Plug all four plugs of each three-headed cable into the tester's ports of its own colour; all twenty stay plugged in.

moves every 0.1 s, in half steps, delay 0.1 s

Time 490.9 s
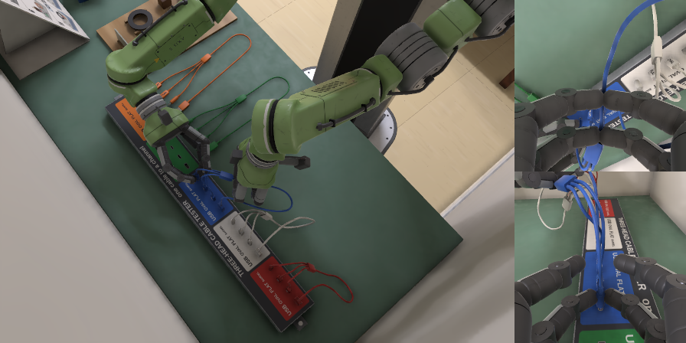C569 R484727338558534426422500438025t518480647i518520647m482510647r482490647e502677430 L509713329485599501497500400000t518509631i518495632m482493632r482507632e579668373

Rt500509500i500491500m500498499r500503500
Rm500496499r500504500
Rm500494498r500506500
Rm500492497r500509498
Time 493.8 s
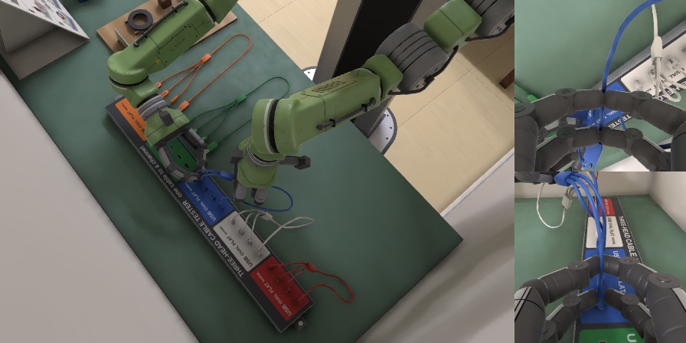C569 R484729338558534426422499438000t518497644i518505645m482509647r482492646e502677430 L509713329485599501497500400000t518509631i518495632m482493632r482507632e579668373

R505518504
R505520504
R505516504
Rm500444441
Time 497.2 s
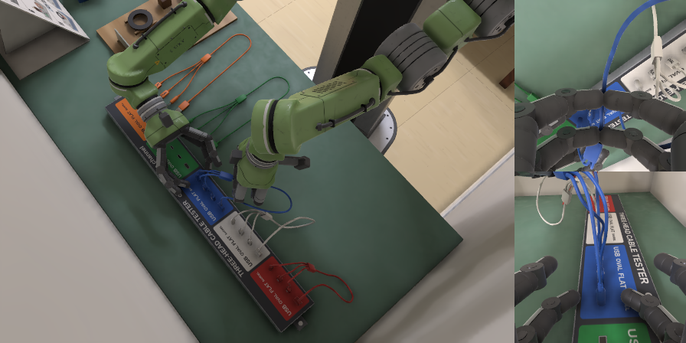C569 R483729340558534426422500438087t518454647i518557647m482528647r482472647e502677431 L509713329485599501497500400000t518509631i518495632m482493632r482507632e579668373

R464468563499500504500 L502502511500484500500
R472464571499500512500i500501500 L500508520500470500500
R498464563496500522500 L504514525500464500500
R527468552493498530500 L508518526500466500500
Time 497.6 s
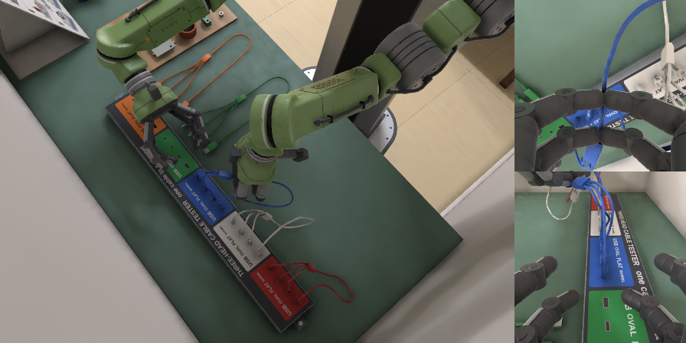C569 R477723353555538426422493438087t518454647i518557647m482528646r482472646e506678439 L508715332485599498514500401000t518509631i518495632m482493632r482507632e580670375

R542472541492498534500 L521528518500480500500
R544476532494498532500 L533536509500496500500
R531484518496498519500 L528526503
hold
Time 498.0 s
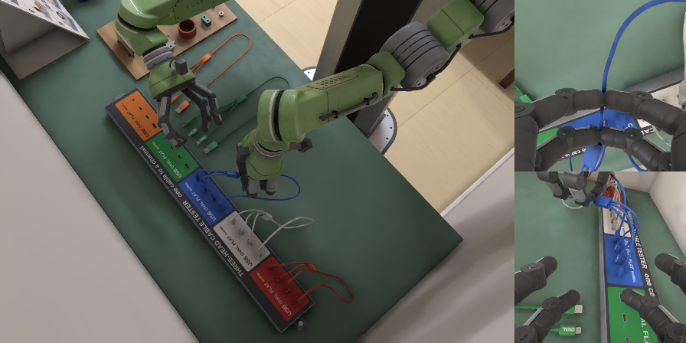C569 R484718360547545424425474439088t518454647i518557647m482528646r482472646e520681448 L513720334485599497522500402000t518509631i518495632m482493632r482507631e585674379

hold
R497500500500500500500
hold
R503498502
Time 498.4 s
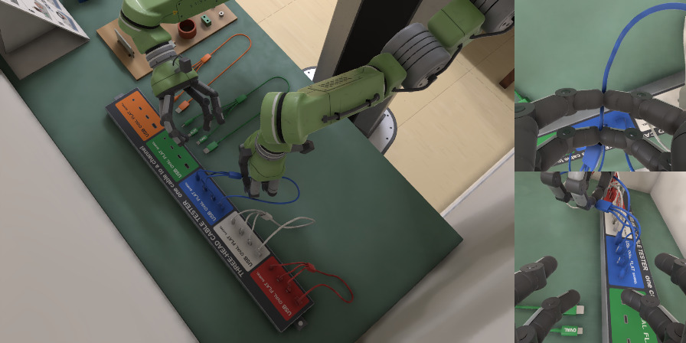C569 R484718360547545424426474438088t518454647i518557647m482528646r482472646e520681448 L513721334485599497522500402000t518509631i518495632m482493632r482507631e585675379

hold
hold
Lt500493495i500510493m500511493r500490493
Lt500500497i500501496m500502496r500498496
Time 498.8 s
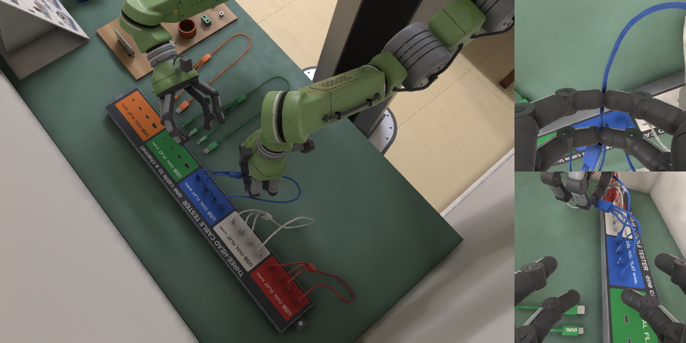C569 R484718360547545424426474438088t518454647i518557647m482528646r482472646e520681448 L513720334485599497522500402000t518509631i518495632m482493632r482507631e585675379

Lt500511499i500487499m500489498r500512499
Lt500517500i500479500m500482499r500519500
Li500480501m500480500r500520501
Lm500488500r500512500
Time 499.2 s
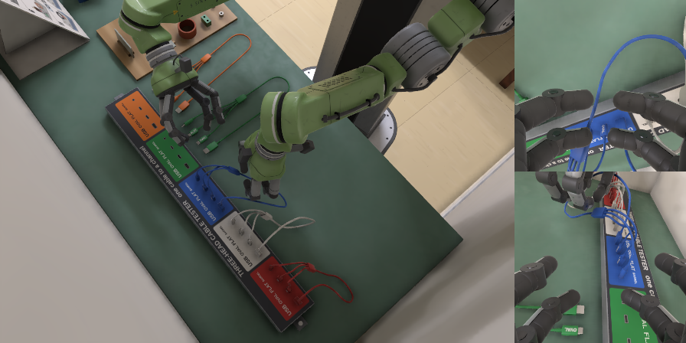C569 R484718360547545424426474438088t518454647i518557647m482528646r482472646e520681448 L513721334485599497522500402028t518523631i518479631m482479630r482522631e585675379

Lm500495500
Lr500501500
hold
hold
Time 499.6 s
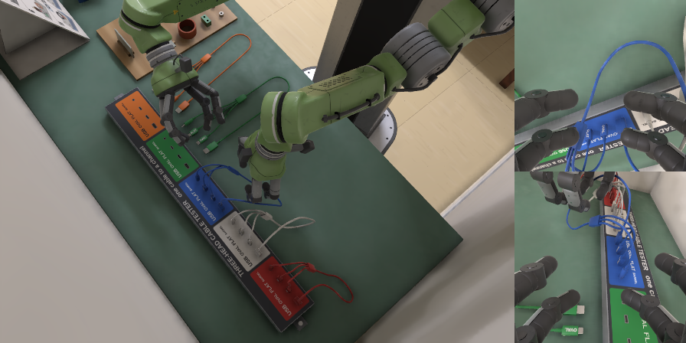C569 R484718360547545424426474438088t518454647i518557647m482528646r482472646e520681448 L513721334485599497522500402036t518526631i518474631m482474630r482526631e585675379

L502492501
L502474501
L502454501
L503444500
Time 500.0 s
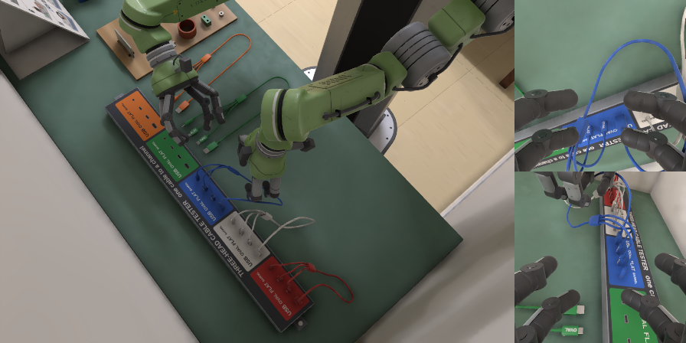C569 R484718360547545424426474438088t518454647i518557647m482528646r482472646e520681448 L513716334485599497522500402036t518526631i518474631m482474630r482526631e584673378

L503450500
L502472501
L502490501
hold
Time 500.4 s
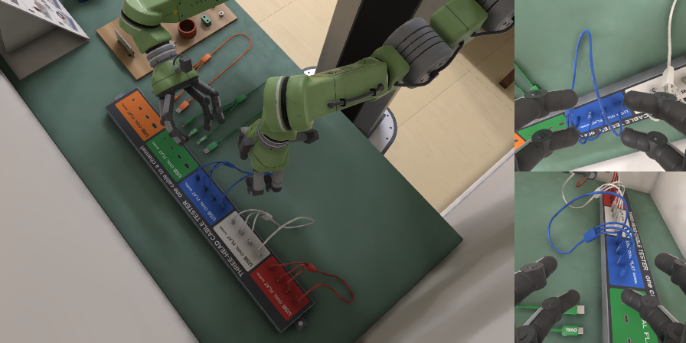C569 R484718360547545424426474438088t518454647i518557647m482528646r482472646e520681448 L513709334485599497522500402036t518526631i518474631m482474630r482526631e584670378

hold
hold
hold
hold
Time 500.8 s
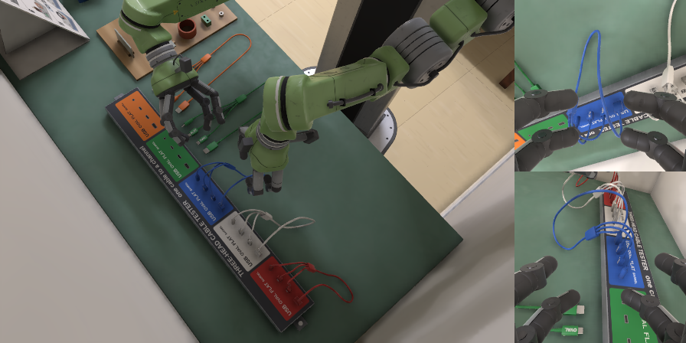C569 R484718360547545424426474438088t518454647i518557647m482528646r482472646e520681448 L513709334485599497522500402036t518526631i518474631m482474630r482526631e583670378

hold
L521508523502488497500
L537516544503474492500
L547520557504468491500
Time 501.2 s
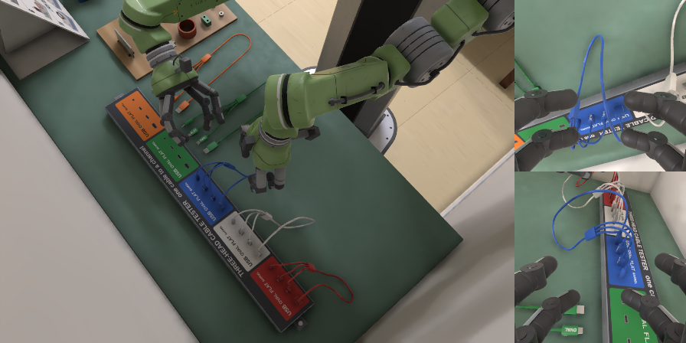C569 R484719360547545424426474438088t518454647i518557647m482528646r482472646e520681448 L516711339488599497530501405036t518526631i518474631m482474630r482526631e586672381

L547518554504466491500
L547520554505466489500
L545520553505468489500
L543522554505468489500
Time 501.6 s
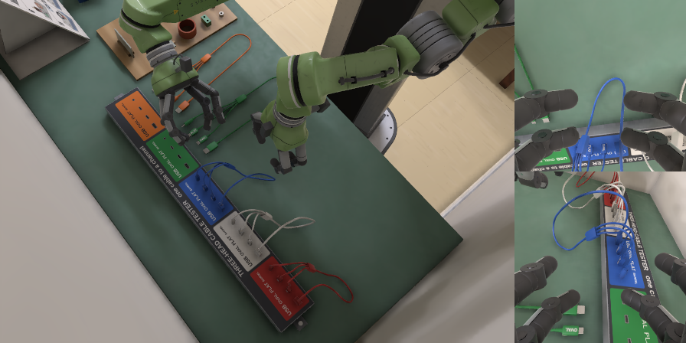C569 R484718360547545424426474438088t518454647i518557647m482528646r482472646e520681448 L526715350495600498552501414036t518526631i518474631m482474630r482526631e593675387

L541520550505470489500
L528512533505480494500
hold
hold
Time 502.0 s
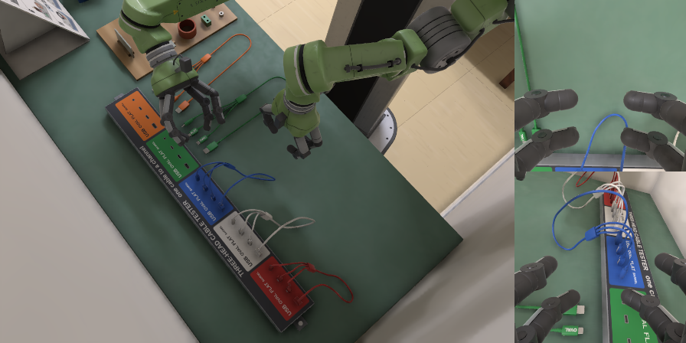C569 R484718360547545424426474438088t518454647i518557647m482528646r482472646e520681448 L531718357500600500564500423036t518526631i518474631m482474630r482526631e598677390

hold
hold
hold
L502498501
hold
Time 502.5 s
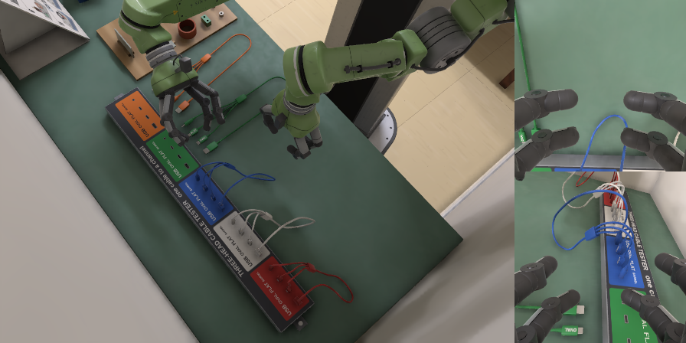C569 R484718360547545424426474438088t518454647i518557647m482528646r482472646e520681448 L531718357500600500564500423036t518526631i518474631m482474630r482526631e597676390

L500500500
hold
hold
B500499500
B498492500
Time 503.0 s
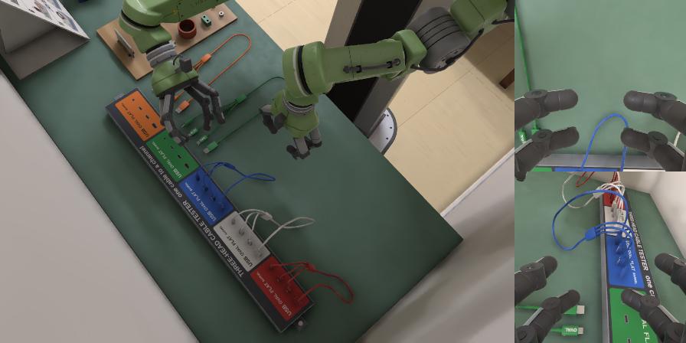C569 R484718360547545424426474438088t518454647i518557647m482528646r482472646e520681448 L531718357500600500564500423036t518526631i518474631m482474630r482526631e597677390

B495478500
B492464500
B490453500
B488449499
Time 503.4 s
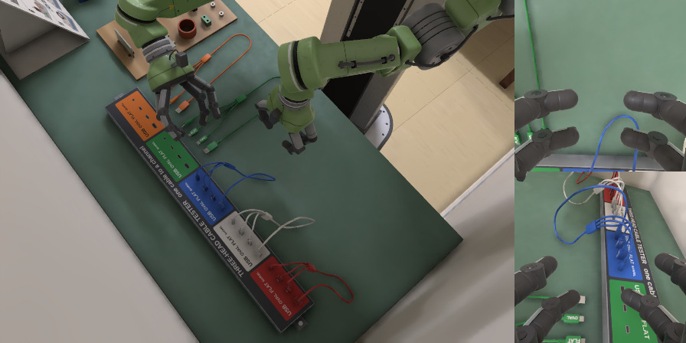C569 R478718366547546424426474438088t518454647i518557647m482528646r482472646e511681458 L525718363499600501564501423036t518526631i518474631m482474630r482526631e589676400

B489451499
B491460500
B494473500
B497488500
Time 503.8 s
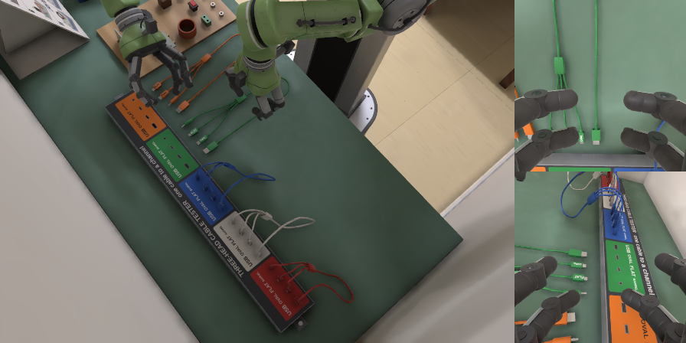C569 R464718384547545424425474439088t518454647i518557647m482528646r482472646e500681472 L510718381500600500564500423036t518526631i518474631m482474630r482526631e577677413

hold
hold
hold
hold
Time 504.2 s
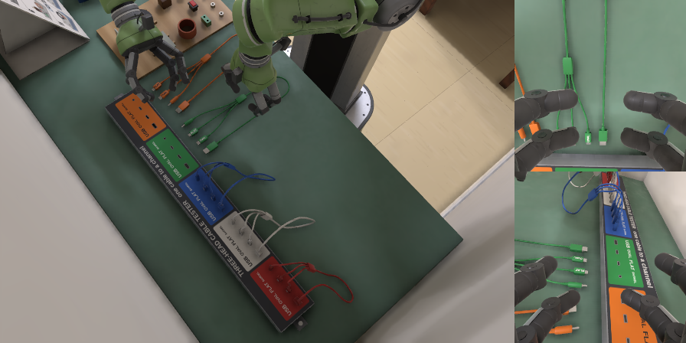C569 R465718383547546424426474438088t518454647i518557647m482528646r482472646e500681472 L511718380500600501564501423036t518526631i518474631m482474630r482526631e577677414

hold
hold
hold
hold
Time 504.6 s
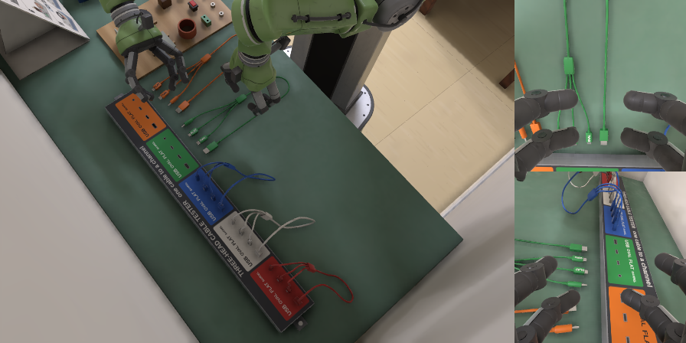C569 R463718384547545424425474439088t518454647i518557647m482528646r482472646e499681472 L510718381500600500564500423036t518526631i518474631m482474630r482526631e577677414

hold
L504538495t500494499i500505500m500505500r500495500
L502576494
L502592494t500495500i500505500r500495500
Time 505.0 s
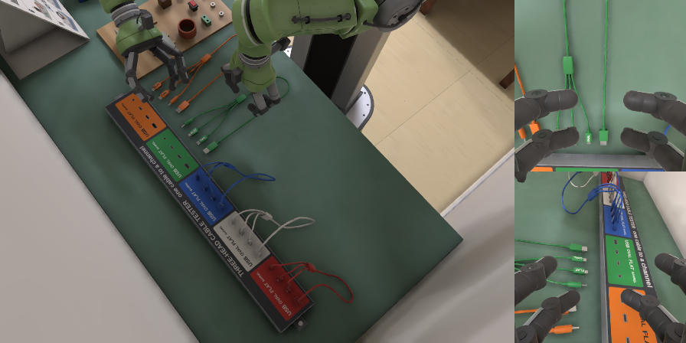C569 R464718384547546424426474439088t518454647i518557647m482528646r482472646e499681472 L511723380500600501564500423031t518523631i518476631m482476630r482524631e577680414

L502584494i500504500m500504500r500496500
L504572495t500499500
L502556497t500500499i500505498m500505499r500495498
L503542500t500501500i500501500m500501500r500499500
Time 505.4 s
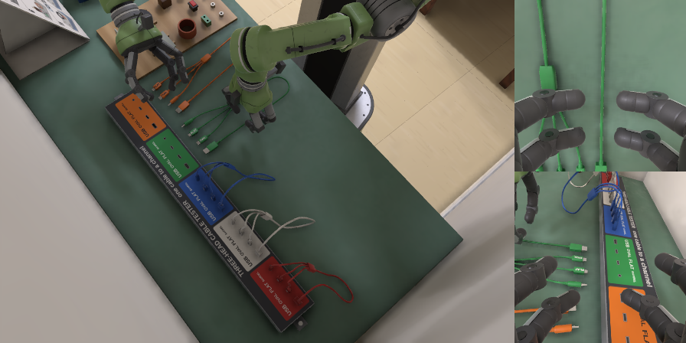C569 R464718384547545424426474439088t518454647i518557647m482528646r482472646e499681472 L511740379500600501564500423023t518520631i518481631m482480630r482520631e578686414

L502532501t500498499i500505498m500505498r500495498
L503518502t500499501i500498501m500499501r500501501
L502506501
hold
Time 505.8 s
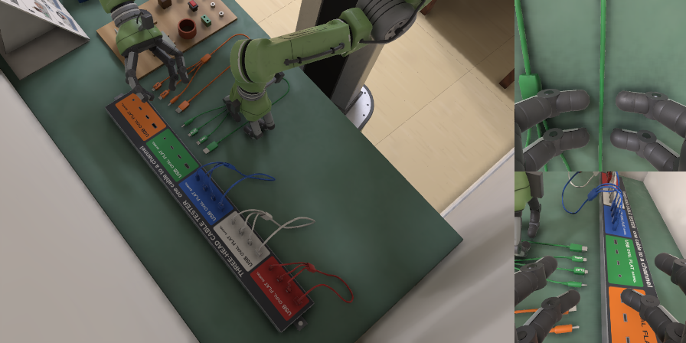C569 R464718384547545424426474439088t518454647i518557647m482528646r482472646e499681472 L511745379500600501564500423020t518519630i518483630m482483630r482517630e579687415

hold
Rt500503500i500498500m500502500r500498500 Lt500497500i500503500m500503500r500497500
Rt500508500i500493500 Lt500495500i500505500m500505500r500495500
Rt500512500i500489500
Rt500512500i500489500 Lt500496500i500505500m500505500r500495500
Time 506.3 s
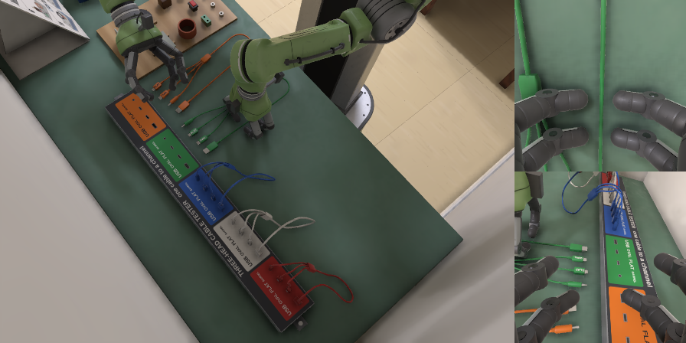C569 R464718384547545424426474439079t518459647i518554647m482529647r482471647e499681472 L511745378500600500564500423015t518515631i518484630m482485631r482515630e579687414

Rt500505500i500489500 Lt500497500i500505500m500505500r500495500
Rt500505500i500489500 Lt500497500i500505500m500505500r500495500
Ri500488500 Lt500497500i500505500m500505500r500495500
Ri500488500 Lt500496500i500505500m500505500r500495500
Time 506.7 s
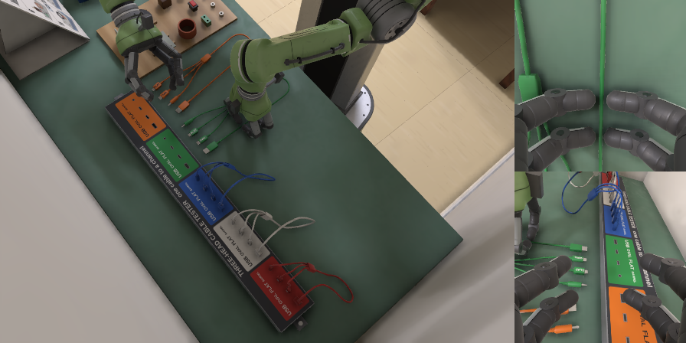C569 R464718384547545424426474439057t518468647i518540647m482530647r482470647e499681472 L511745379500600500564500423006t518511631i518489631m482490631r482510630e579687415

Rt500505499i500494499m500493499r500508499 Lt500496500i500505500m500505500r500495500
Rt500516496i500482496m500479494r500522494 Lt500496500i500505500m500505500r500495500
Rt500499500i500497500m500501500r500499500 Lt500496500i500505500m500505500r500495500
Rt500495501 Lt500495500i500505500m500504499r500497499
